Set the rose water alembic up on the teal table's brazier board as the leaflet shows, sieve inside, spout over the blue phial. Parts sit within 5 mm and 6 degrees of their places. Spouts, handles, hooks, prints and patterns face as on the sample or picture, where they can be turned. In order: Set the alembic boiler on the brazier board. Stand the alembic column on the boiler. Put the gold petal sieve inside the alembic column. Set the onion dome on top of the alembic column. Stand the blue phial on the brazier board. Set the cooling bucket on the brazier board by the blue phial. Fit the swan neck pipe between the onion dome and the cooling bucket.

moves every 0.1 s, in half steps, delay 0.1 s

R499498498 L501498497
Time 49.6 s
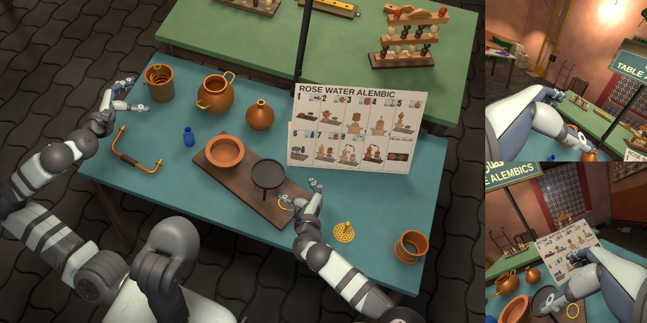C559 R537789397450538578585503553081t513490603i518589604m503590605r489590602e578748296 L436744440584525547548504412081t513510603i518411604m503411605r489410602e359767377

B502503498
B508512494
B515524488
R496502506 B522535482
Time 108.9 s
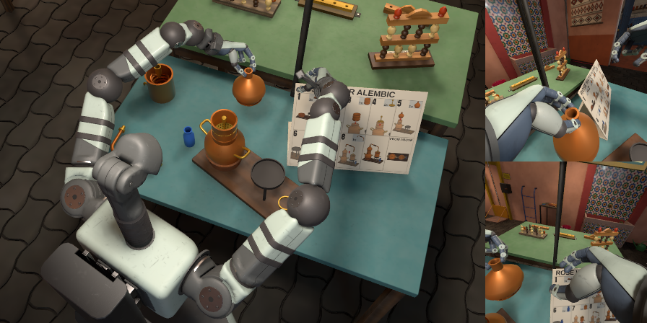C559 R545761464446577536556501583033t512516604i520562606m506562605r492534555e535737358 L505773487545574450427499432016t513477604i520448605m505447605r491464546e410752454

L443452432501512502500
L446472432501508502500
L454490442
L461500451500502500500
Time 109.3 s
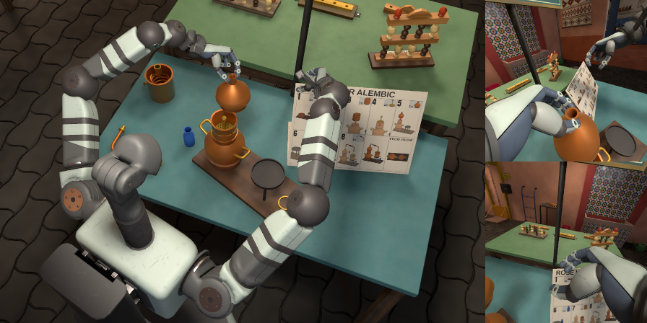C559 R544761464447577536556501583033t512516604i520562606m506562605r492534555e535737358 L493765473541575448422499437016t513477604i520448605m505448605r491464546e396748452

L471504464
L481502476
L489500486
hold
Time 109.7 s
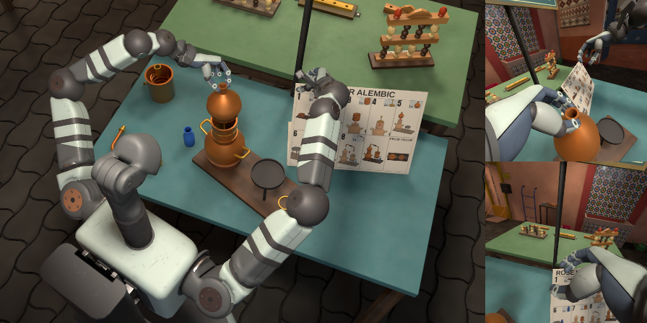C559 R544761464447577536556501583033t512516604i520562606m506562605r492534555e535737358 L488766466541575447422499438016t513477604i520448605m505448605r491464546e387750452

L498496497
hold
hold
L501506497501500502500
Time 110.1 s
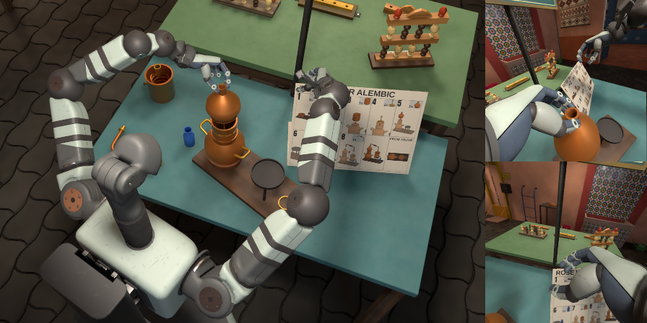C559 R544761464447577536556501583033t512516604i520562606m506562605r492534555e535737358 L487766466541575447422499438016t513477604i520448605m505448605r491464546e386750452

L501516497505500504500
L501520497505500504500
L501520497504500502500
L501518497503500501500
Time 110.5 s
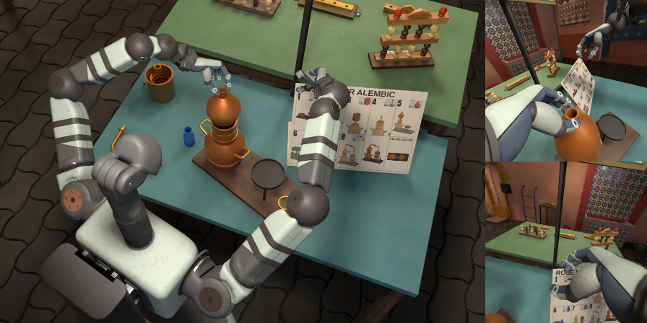C559 R544761464447577536556501583033t512516604i520562606m506562605r492534555e535737358 L488770466539577449422498438016t513477604i520448605m505448605r491464546e386750452

L499514498
L499514498
L501514497
L499512498
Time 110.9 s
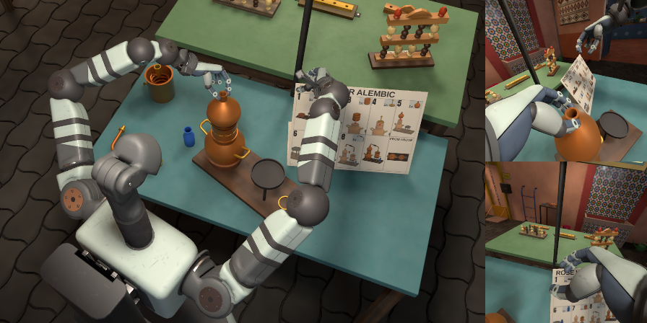C559 R544761464447577536556501583033t512516604i520562606m506562605r492534555e535737358 L488775466539577450422499438016t513477604i520448605m505448605r491464546e386752453

L498508497
L498504497
L498502497
hold
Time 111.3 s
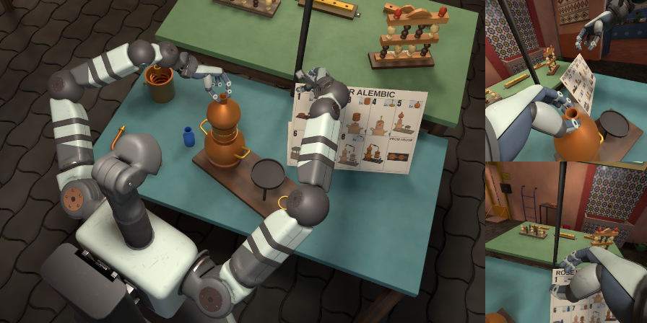C559 R544761464447577536556501583033t512516604i520562606m506562605r492534555e535737358 L488777466539577450422499438016t513477604i520448605m505448605r491464546e385753453

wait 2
Lt502491497i499505498m500504498
Lt499500500i500500501m500501500
Lt500501500i500499500m500499500
hold
Lt501500500i500499499m500499500
Lt500501500i500499500m500499500
Lt500504500i500495500m500494500
Lt500508500i500491500m500490500r500501504
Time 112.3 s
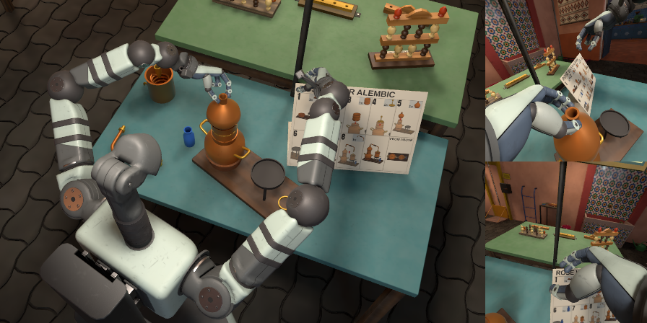C559 R544761464447577536556501583033t512516604i520562606m506562605r492534555e535737358 L488777466539577450422499438021t513479605i520445606m505445605r491464546e385753453

L500500500i500490500m500491500r501502506
Lt499504500i500494500r501502507
hold
Lr500500503
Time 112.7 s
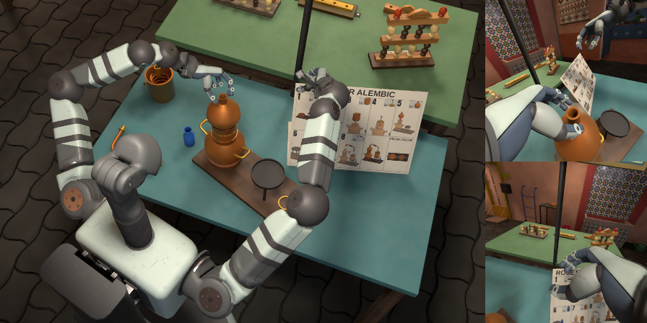C559 R544761464447577536556501583033t512516604i520562606m506562605r492534555e535737358 L488777466539577450422499438038t513486605i520436606m505436605r492466553e385753453

Lr500500502
hold
R503502493 L497494499t500502500i500497500m500497500
R510510489 L493484504t500503500i500496500m500496500
R520520483 L486472511e506494499
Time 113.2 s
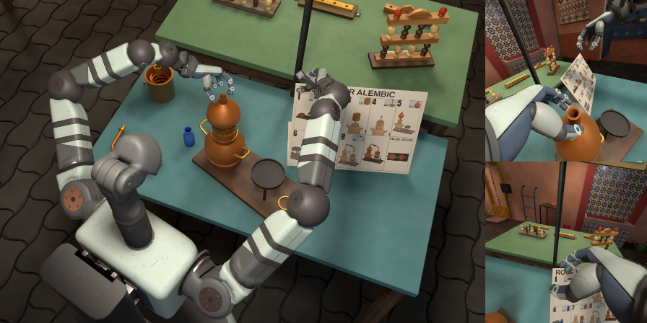C559 R545762464447577536556501583033t512516604i520562606m506562605r492534555e535737358 L487776467539577450422499438040t512487605i520434606m505434605r492466555e385753453

R531534474 L479462519
R543546467 L461470528500496500500
R549554461 L438494537500492500500
R549552461 L421518540500490500500
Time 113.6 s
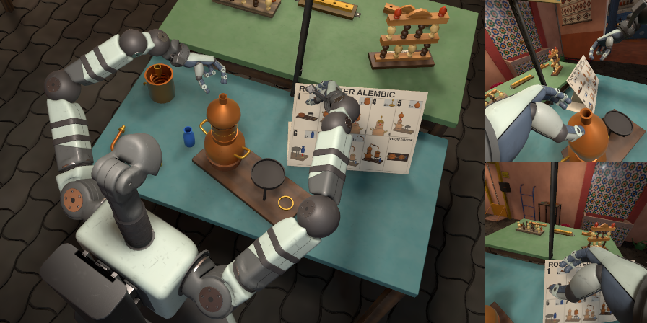C559 R553770458446577536556501583033t512516604i520562606m506562605r492534555e540740353 L481770472540577451423498436044t512489605i520432606m505432605r492466555e384752452

R542546466 L416536538500488500500
R533536473 L417544536500488500500
R524526481 L422550533500486500500
R514514489 L425554531500486500500
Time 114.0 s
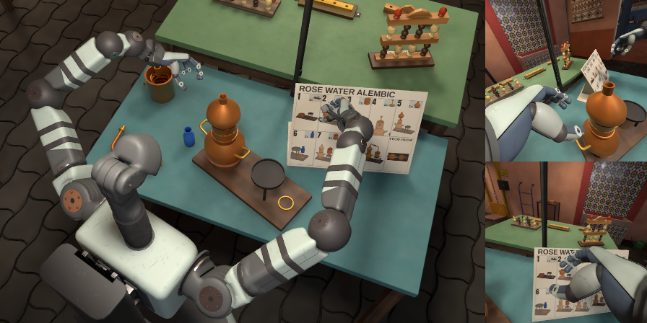C559 R562780452446576536556500583033t512516604i520562606m506562605r492534555e547745347 L463779481544577454429499429045t512489605i520432606m505432605r492466555e370758450

R506504494 L426556528500486500500
L426558528499484498500
R498498497 L426558528499486498500
L431556525500488500500
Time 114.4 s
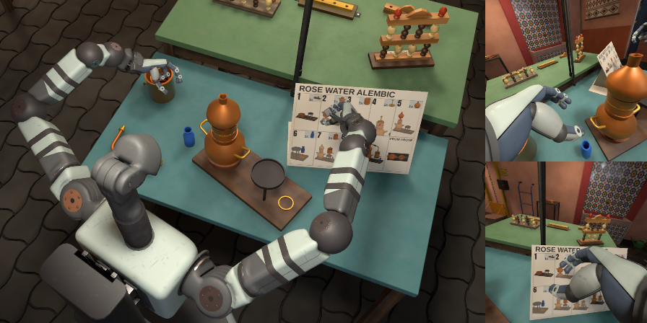C559 R563781451447577536556500583033t512516604i520562606m506562605r492534555e547746346 L446792488550576459438499421045t512489605i520432606m505432605r492466555e357768446

L439548522500490500500
L450536518500494500500
L466524513500496500500
L481514507
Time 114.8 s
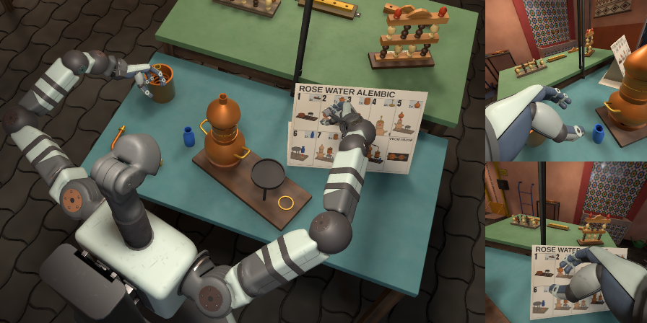C559 R563781451447577536556500583033t512516604i520562606m506562605r492534555e547746346 L434802493553576462443499418045t512489605i520432606m505432605r492466555e350776441

hold
hold
hold
hold
hold
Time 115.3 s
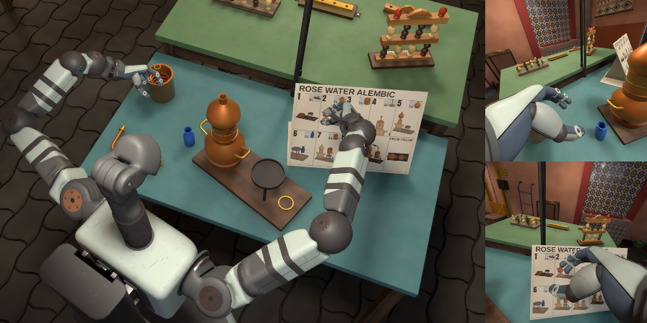C559 R563781451447577536556500583033t512516604i520562606m506562605r492534555e547746346 L432803494553576462444499417045t512489605i520432606m505432605r492466555e349777441

L501496497
hold
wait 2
B499502499
B494509496
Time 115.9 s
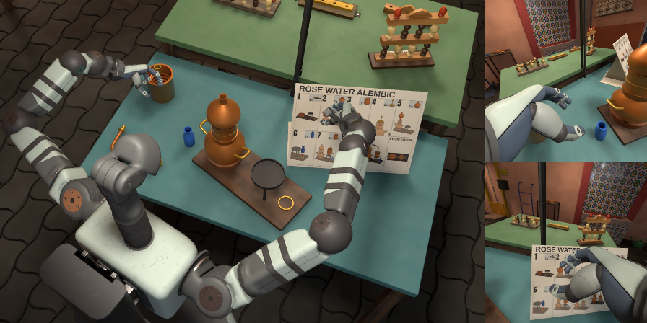C559 R563781451447577536556500583033t512516604i520562606m506562605r492534555e547746346 L432803494553576463444499417045t512489605i520432606m505432605r492466555e349777441

B488519490
B482528485
B477536482
B473544479
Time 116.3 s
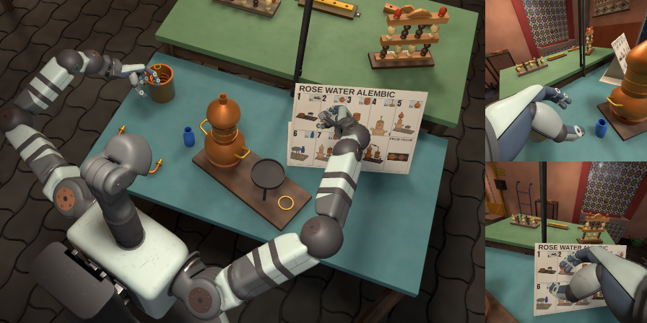C559 R558782448447576537558501581033t512516604i520562606m506562605r492534555e539746343 L429803494552576461441499419045t512489605i520432606m505432605r492466555e343777443

B470550475
B467553473
B466554472
B467554472
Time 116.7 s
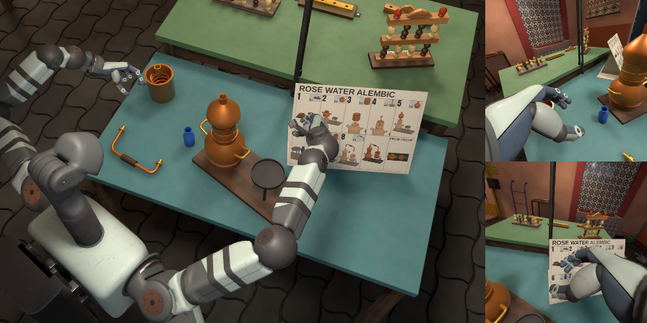C559 R540781440450577541564501577033t512516604i520562606m506562605r492534555e514746338 L414803496549576457436499424045t512489605i520432606m505432605r492466555e326777452

B468553473
B470549475
B473544478
B477537481
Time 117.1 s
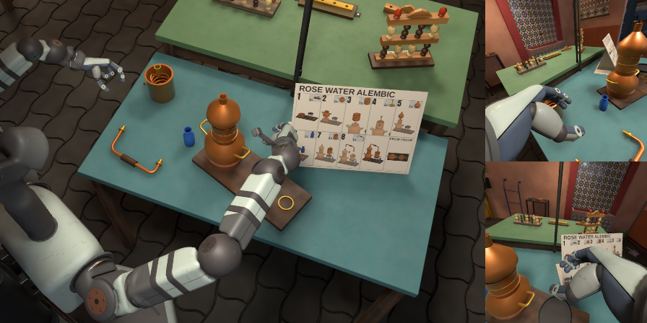C559 R519781433454577545570500571033t512516604i520562606m506562605r492534555e485746333 L399803500545576453429499429045t512489605i520432606m505432605r492466555e308777463

B481529485
B487520490
B494511495
hold
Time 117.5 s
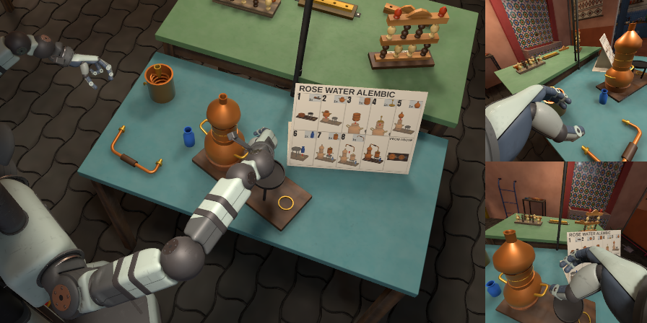C559 R507781430456577547574500568033t512516604i520562606m506562605r492534555e469746332 L391803502543576451426499433045t512489605i520432606m505432605r492466555e298777469

hold
hold
hold
hold
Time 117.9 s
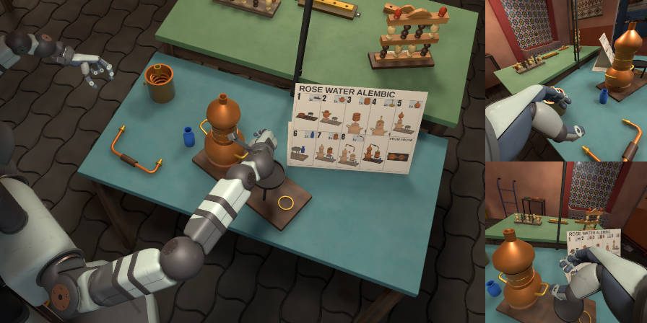C559 R508782430456576547574501567033t512516604i520562606m506562605r492534555e468746332 L391803502543576451426498433045t512489605i520432606m505432605r492466555e297777470

hold
hold
hold
hold
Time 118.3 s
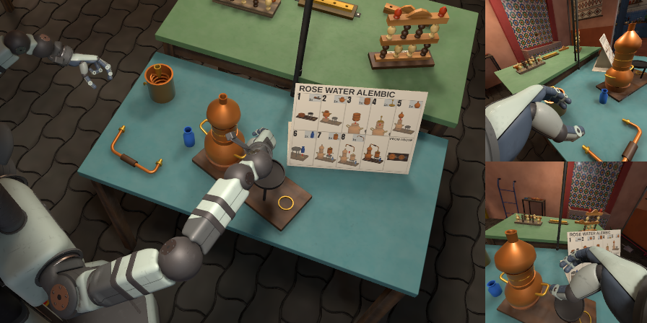C559 R507781430456577547574500567033t512516604i520562606m506562605r492534555e468746332 L391803502543576451426499433045t512489605i520432606m505432605r492466555e297777470

hold
R490508498t500497500i499503500m500503500
R480520500t500494500i499507500m500507500
R466534502501504501500t500491500i500509500m500509500
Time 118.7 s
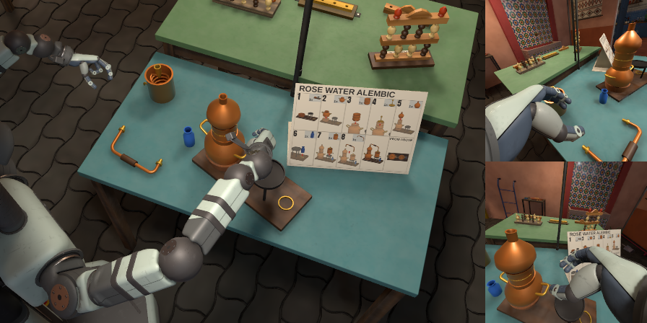C559 R507782430456577547574500567034t512516604i520563606m506563605r492534555e468746332 L391803502543576451426499433045t512489605i520432606m505432605r492466555e297777470

R452546505501510501500t500491500i500509500m500509500
R435556508503518503500
R421560510506524503500
R416558514506528503500
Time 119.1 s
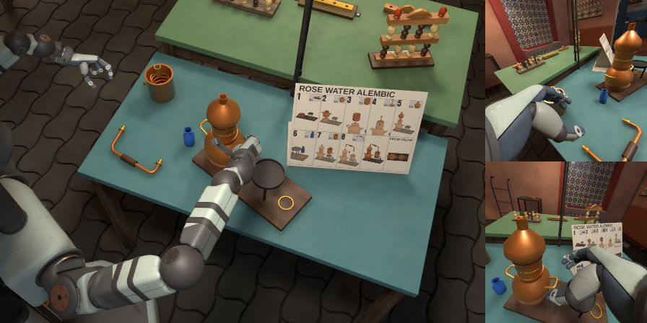C559 R496792432459576551579501562054t512507605i520573606m506573605r492534555e469747327 L391803502543576451426499433045t512489605i520432606m505432605r492466555e297777470

R415560516506530503500
R415560521506532503500
R418560527506534503500
R420560533507534502500
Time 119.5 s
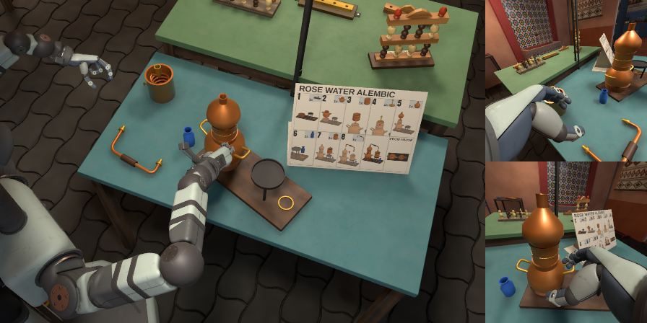C559 R478805437471572562591501542056t512505604i520574606m506574605r492534555e468746331 L391803502543576451426499433045t512489605i520432606m505432605r492466555e297777470

R426560539507534502500
R433562549507534502500
R443562559507534502500
R454560567508532500500
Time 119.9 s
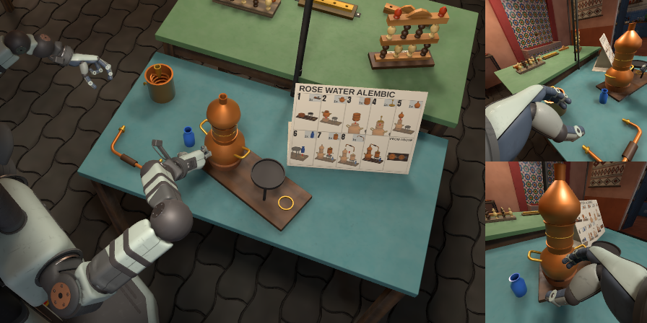C559 R463819446487569571598500517056t512505604i520574606m506574605r492534555e460746358 L391803502543576451426499433045t512489605i520432606m505432605r492466555e297777470

R467558572508528500500
R481552569506524500500
R494542562506518500500
R502528545503510500500
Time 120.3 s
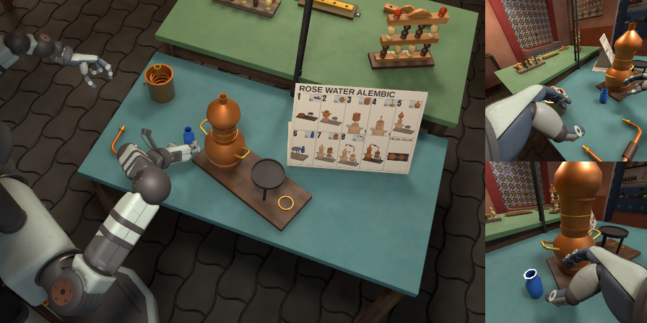C559 R456832463503566575600500496056t512505604i520574606m506574605r492534555e446759383 L391803503543576451426499433045t512489605i520432606m505432605r492466555e297777470

R505518528500506500500
R504508513
hold
hold
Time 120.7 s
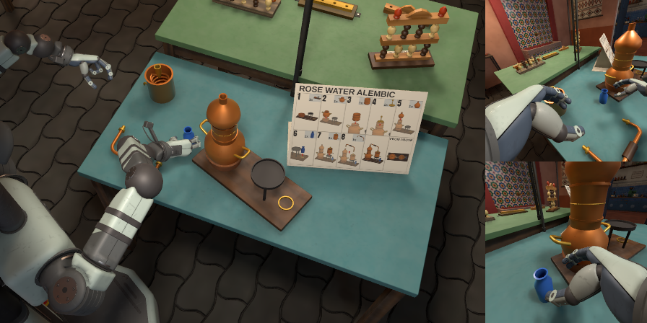C559 R457837470507565575599500490056t512505604i520574606m506574605r492534555e441767389 L391803502543576451426499433045t512489605i520432606m505432605r492466555e297777470

R500498497
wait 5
R501498496
hold
hold
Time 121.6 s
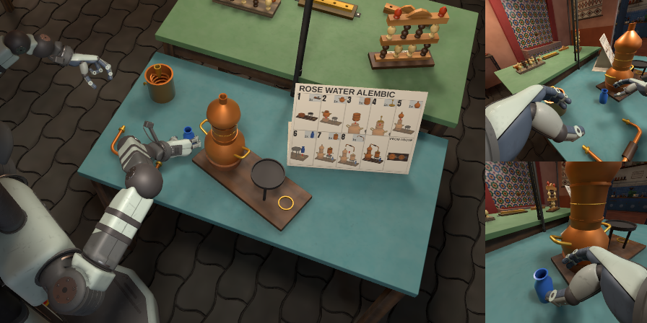C559 R457837470507565575600500490056t512505604i520574606m506574605r492534555e441767389 L391803502543576451426499433045t512489605i520432606m505432605r492466555e297777470

hold
R500506506
R501514513
R501524518
R501528524503498500500e497542511
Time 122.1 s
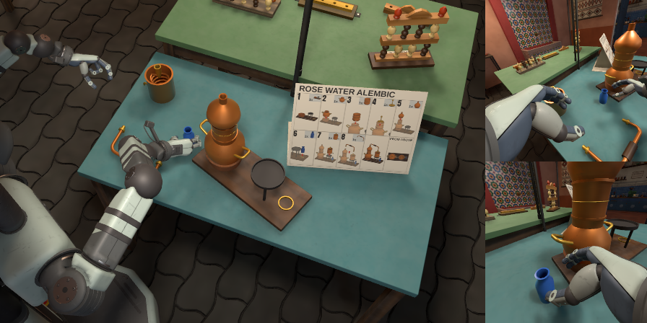C559 R457839472507565575600500490056t512505604i520574606m506574605r492534555e440768390 L391803502543576451426499433045t512489605i520432606m505432605r492466555e297777470

R501530527e501552510
R502530525e498554510
R501524521e494544508
R500518514e493532507
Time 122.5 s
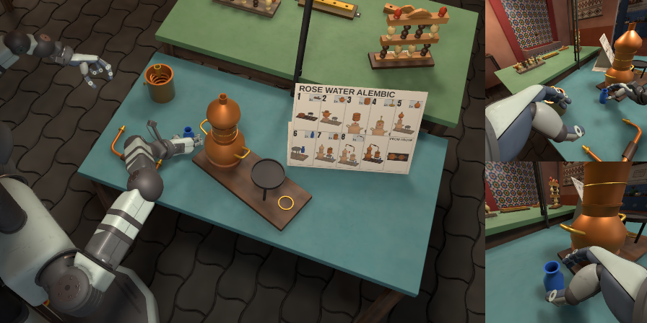C559 R458846478507565576600500491056t512505604i520574606m506574605r492534555e439778392 L391803503543576451426499433045t512489605i520432606m505432605r492466555e297777470

R500508506
hold
hold
hold
hold
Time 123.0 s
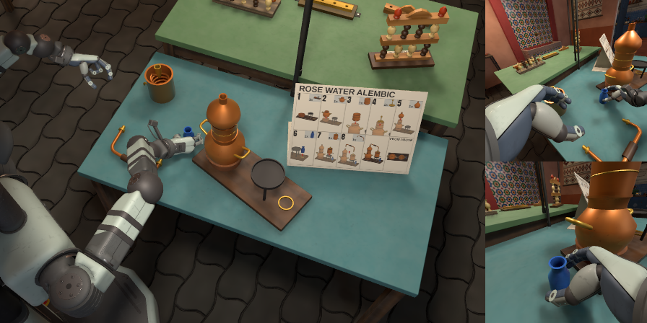C559 R458849481507565576600500491056t512505604i520574606m506574605r492534555e439782393 L391803502543576451426499433045t512489605i520432606m505432605r492466555e297777470

Rt500504500i500498500m500496500
Rt500506500i500496500m500495500
Rm500495500
Rt500505500i500496500m500495500
Rt500504500i500496500m500495500
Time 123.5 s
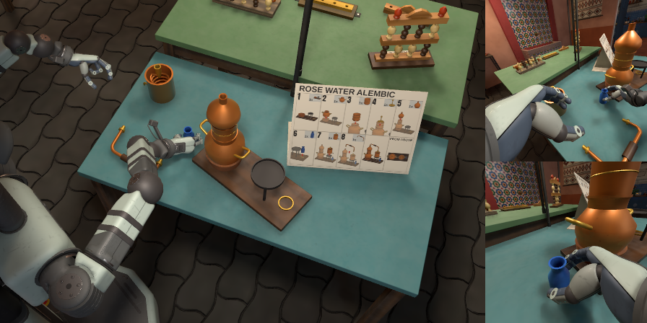C559 R458849481507565576600500491047t512510605i520570606m506569605r492534555e439782393 L391803502543576451426499433045t512489605i520432606m505432605r492466555e297777470

Rt500504500i500496500m500495500
Rt500504500i500495500m500495500
Rt500504500i500495500m500495500
Rt500504500i500494500m500495500
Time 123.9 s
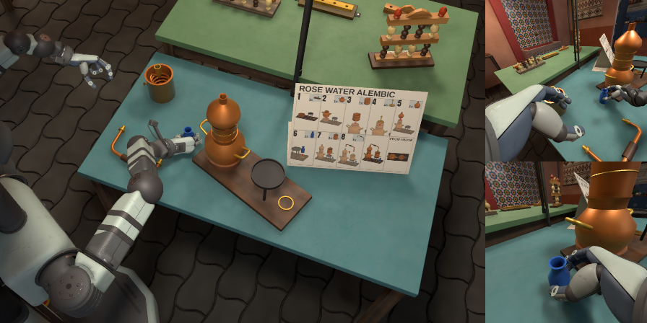C559 R458849481507565576600500491037t512515605i520565606m506563605r492534555e439782393 L391803502543576451426499433045t512489605i520432606m505432605r492466555e297777470

Rt500499500i500494500m500499500
Ri500497500
Rt501507499i500497499m500497499
Rt501515497i500496498m500494498r500500498
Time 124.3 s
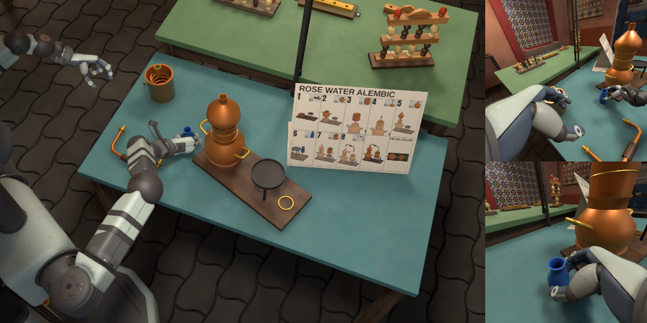C559 R458849481507565576600500491035t512513605i520561606m506561605r492534555e439782393 L391803502543576451426499433045t512489605i520432606m505432605r492466555e297777470

Rt501519496i499493498m499492497
R500494497t501517497r500500497
R500486497t501516497i499492499
R500474497m500492498r500500498
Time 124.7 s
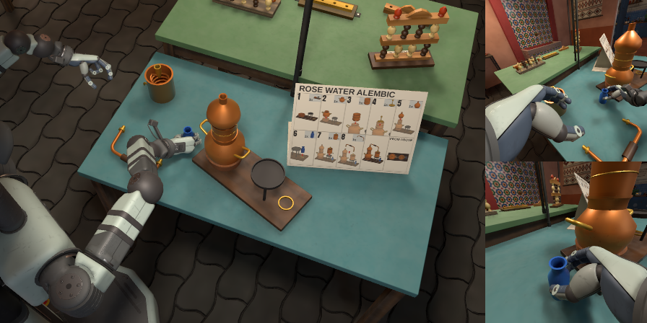C559 R458848481507565576600500491032t512517604i520561605m505560605r492534553e439782393 L391803503543576451426499433045t512489605i520432606m505432605r492466555e297777470

R500466497r500500498
R500466497
R499472496r500500498
R499480496
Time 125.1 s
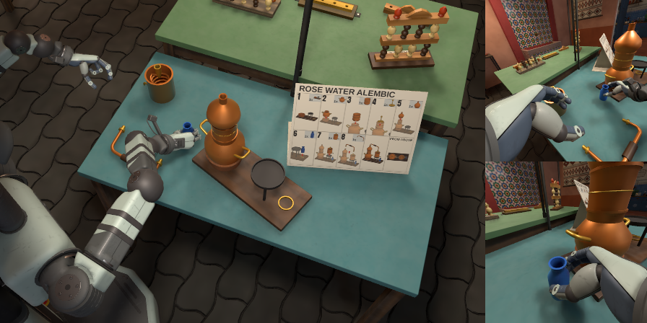C559 R458841481507564576600500491032t512517604i520561605m505560605r492534551e440778392 L391803502543576451426499433045t512489605i520432606m505432605r492466555e297777470

Rr500501498
hold
hold
R497498489r500501498
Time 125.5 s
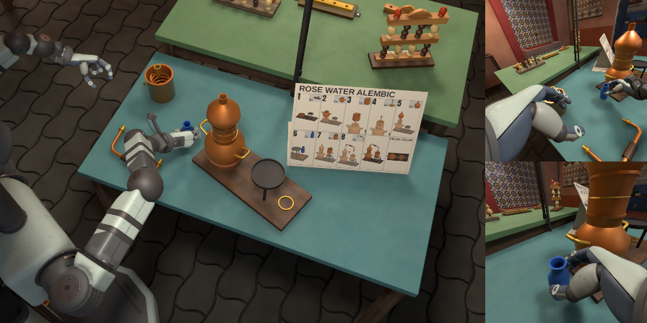C559 R458840480507565576600500491032t512516604i520561605m505560605r492535549e440776392 L391803503543576451426499433045t512489605i520432606m505432605r492466555e297777470

R495496474
R492492460500502500500
R491492448
R495490432500496500500
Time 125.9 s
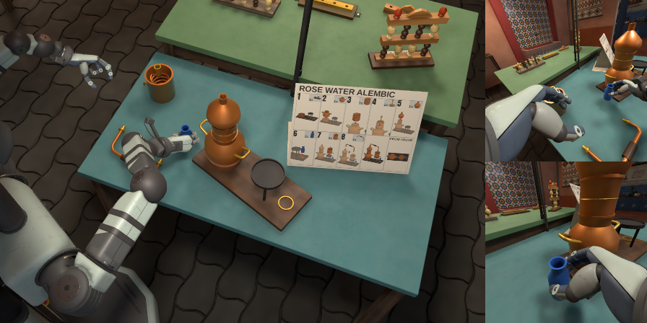C559 R456839474507565576600500490032t512516604i520561605m505560605r491536547e442774390 L391803502543576451426499433045t512489605i520432606m505432605r492466555e297777470

R504488418500492500500
R518486407500488500500
R532486401499484501500
R544488402497480500500
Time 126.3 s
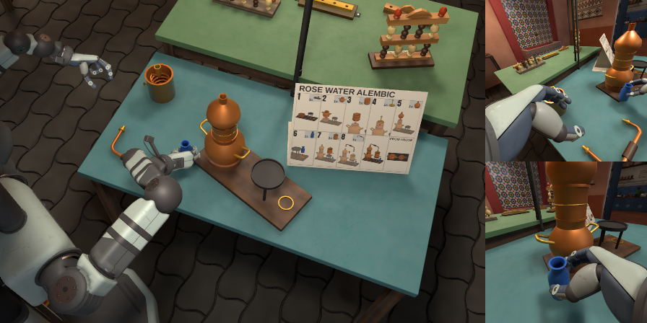C559 R459836456502564576600500498032t512516604i520561605m505560605r491536547e453767380 L391803502543576451426499433045t512489605i520432606m505432605r492466555e297777470

R552488405499478499500e575468377
R561490410499476501500e571478355
R568490415499476501500e557488347
R575488419500476500500e540502349
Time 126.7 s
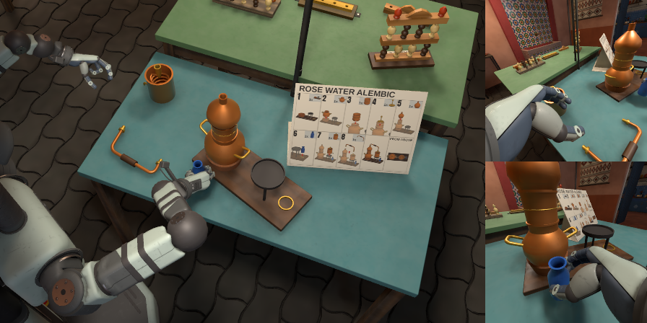C559 R470834436489565575599501515032t512516604i520561605m505560605r491536547e469760354 L391803502543576451426499433045t512489605i520432606m505432605r492466555e297777470

R580490425500476500500e525516359
R584490432500474500500
R587490438501474499500
R591494442501478499500
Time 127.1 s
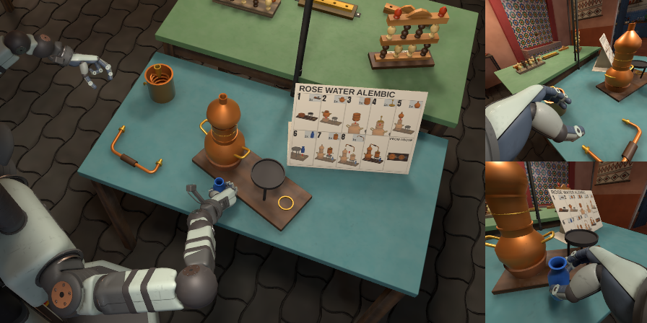C559 R487832420475565571595501533032t512516604i520561605m505560605r491536547e475761323 L391803502543576451426499433045t512489605i520432606m505432605r492466555e297777470

R594496448500480500500
R595498455499484499500
R598500463499488499500
R601504474500492500500
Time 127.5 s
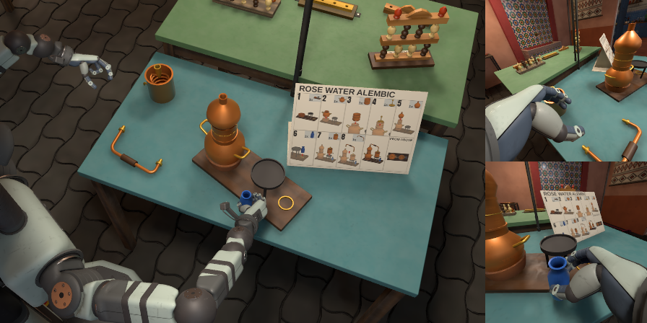C559 R508832410466565568589500545032t512516604i520561605m505560605r491536547e475765311 L391803502543576451426499433045t512489605i520432606m505432605r492466555e297777470

R599506487
R590510507
R577512525
R558514536
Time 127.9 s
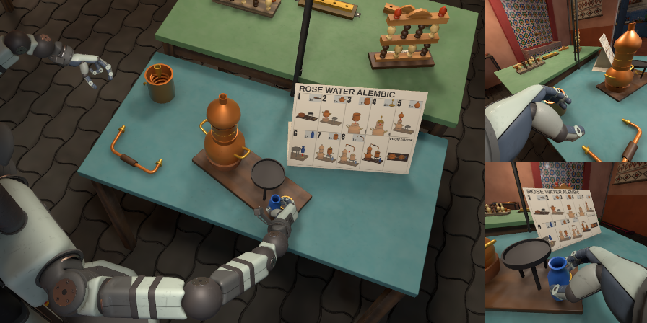C559 R530834409464565567588500548032t512516604i520561605m505560605r491536547e478772319 L391803502543576451426499433045t512489605i520432606m505432605r492466555e297777470

R539512540
R524508533
R511504523
R504500513
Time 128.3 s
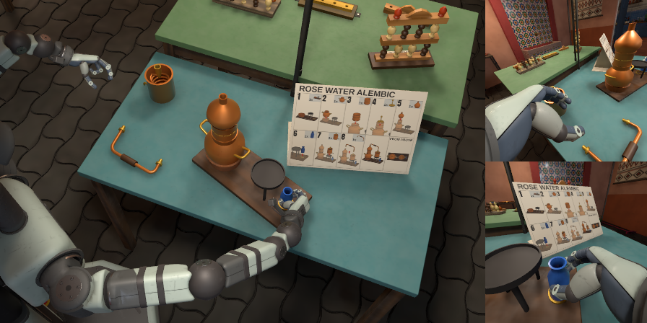C559 R538837416464565567588500547032t512516604i520561605m505560605r491536547e479781333 L391803502543576451426499433045t512489605i520432606m505432605r492466555e297777470

R501500504
hold
hold
hold
R500508500
